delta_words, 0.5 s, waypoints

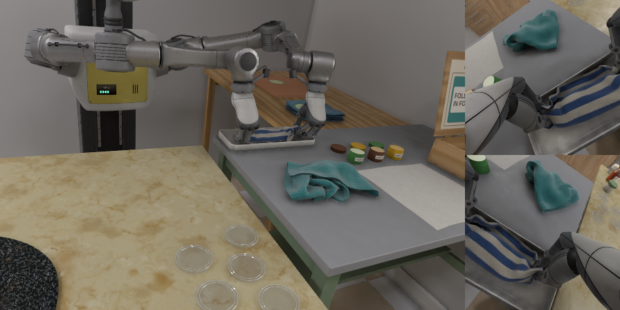R 85 414 998, -11 89 45, 36 46 -81, 0, tips 17 40 135, 25 53 135, 6 53 134, -11 52 132. L 272 414 1079, -26 89 38, -36 -45 82, 0, tips 16 -38 135, 26 -52 135, 7 -56 137, -11 -51 132. Base. Camera 1245, 6 44 90, 99 -13 0

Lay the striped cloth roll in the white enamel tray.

R right 1 down 4 near 1 tipnear 4 tipright 2t502521492i497487495m500496498 L down 4 away 1 tipnear 4 tipright 2t503476491i496512496m499508496r500499500
